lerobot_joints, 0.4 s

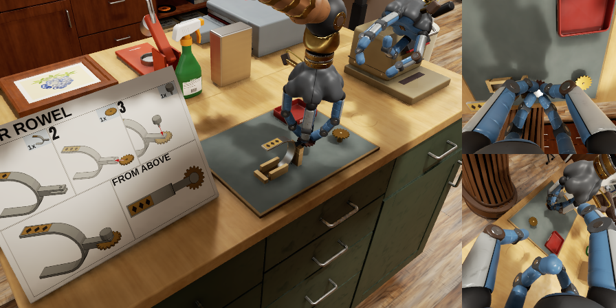R joints 46 26 -22 64 49 -113 -27, 593 -388 1078, -11 71 -70, 99 15 0, 65, tips 0 -42 179, 109 0 179, 0 43 179, 26 0 113. L joints -1 61 -114 70 68 -60 -142, 552 -149 980, 0 0 -100, 70 -71 0, 14, tips 0 16 178, 18 4 178, 5 -17 178, -15 -3 177. Torso joints 734. Camera -65 438 1572, 67 -41 -62, -51 -86 0
{"right_j1.pos": 46.0, "right_j2.pos": 26.1, "right_j3.pos": -21.9, "right_j4.pos": 64.4, "right_j5.pos": 49.3, "right_j6.pos": -113.3, "right_j7.pos": -26.8, "right_grip.pos": 33, "right_thumb_x.pos": 0.0, "right_thumb_y.pos": -42.2, "right_thumb_z.pos": 178.8, "right_index_x.pos": 109.5, "right_index_y.pos": 0.0, "right_index_z.pos": 179.0, "right_middle_x.pos": 0.0, "right_middle_y.pos": 42.7, "right_middle_z.pos": 179.3, "right_ring_x.pos": 25.8, "right_ring_y.pos": 0.0, "right_ring_z.pos": 113.0, "left_j1.pos": -1.0, "left_j2.pos": 61.4, "left_j3.pos": -113.6, "left_j4.pos": 69.8, "left_j5.pos": 67.5, "left_j6.pos": -60.2, "left_j7.pos": -142.3, "left_grip.pos": 7, "left_thumb_x.pos": 0.0, "left_thumb_y.pos": 15.9, "left_thumb_z.pos": 178.0, "left_index_x.pos": 17.5, "left_index_y.pos": 3.8, "left_index_z.pos": 178.2, "left_middle_x.pos": 4.6, "left_middle_y.pos": -17.2, "left_middle_z.pos": 178.0, "left_ring_x.pos": -15.3, "left_ring_y.pos": -3.3, "left_ring_z.pos": 177.4, "t1.pos": 734.5}

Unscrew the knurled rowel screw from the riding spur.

{"right_j1.pos": 46.0, "right_j2.pos": 26.1, "right_j3.pos": -21.9, "right_j4.pos": 64.3, "right_j5.pos": 49.3, "right_j6.pos": -113.2, "right_j7.pos": -26.9, "right_grip.pos": 33, "right_thumb_x.pos": 0.0, "right_thumb_y.pos": -43.2, "right_thumb_z.pos": 179.5, "right_index_x.pos": 109.4, "right_index_y.pos": 0.0, "right_index_z.pos": 179.0, "right_middle_x.pos": 0.0, "right_middle_y.pos": 43.1, "right_middle_z.pos": 179.7, "right_ring_x.pos": 25.8, "right_ring_y.pos": 0.0, "right_ring_z.pos": 113.5, "left_j1.pos": -0.7, "left_j2.pos": 60.3, "left_j3.pos": -112.2, "left_j4.pos": 69.5, "left_j5.pos": 66.2, "left_j6.pos": -61.4, "left_j7.pos": -127.4, "left_grip.pos": 0, "left_thumb_x.pos": 1.0, "left_thumb_y.pos": 2.0, "left_thumb_z.pos": 170.1, "left_index_x.pos": -4.4, "left_index_y.pos": -7.7, "left_index_z.pos": 164.3, "left_middle_x.pos": -6.9, "left_middle_y.pos": 3.7, "left_middle_z.pos": 165.0, "left_ring_x.pos": 2.6, "left_ring_y.pos": 7.1, "left_ring_z.pos": 166.5, "t1.pos": 735.4}
